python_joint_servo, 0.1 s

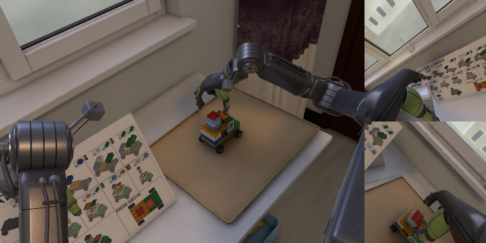R joints 38 47 -20 113 45 -92 28, 506 -292 170, 1 0 -100, 100 5 1, 69, tips 15 5 125, 23 89 126, 6 90 125, -9 40 66, -21 39 60. L joints 95 48 -59 97 70 -98 42, 533 249 365, 0 0 -100, -100 0 0, 96, tips 15 12 123, 21 -106 124, 4 -106 125, -13 -107 122, -28 -104 102. Torso joints 371. Base. Camera 116 385 835, 45 -59 -67, -84 -53 -9
right.servo_j([0.665, 0.815, -0.342, 1.971, 0.785, -1.610, 0.482])
right.gripper.move(0.069)
right.move_thumb(0.015, 0.005, 0.125)
right.move_index(0.023, 0.089, 0.126)
right.move_middle(0.006, 0.090, 0.125)
right.move_ring(-0.009, 0.040, 0.066)
right.move_little(-0.021, 0.039, 0.060)
left.servo_j([1.655, 0.843, -1.036, 1.697, 1.221, -1.704, 0.732])
left.gripper.move(0.096)
left.move_thumb(0.015, 0.012, 0.123)
left.move_index(0.021, -0.106, 0.124)
left.move_middle(0.004, -0.106, 0.125)
left.move_ring(-0.013, -0.107, 0.122)
left.move_little(-0.028, -0.104, 0.102)
torso.move(0.371)
base.move(0.000, 0.000, 0.000)

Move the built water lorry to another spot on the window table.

right.servo_j([0.660, 0.850, -0.316, 1.899, 0.980, -1.510, 0.198])
right.gripper.move(0.050)
right.move_thumb(0.015, 0.016, 0.125)
right.move_index(0.023, 0.078, 0.126)
right.move_middle(0.006, 0.081, 0.125)
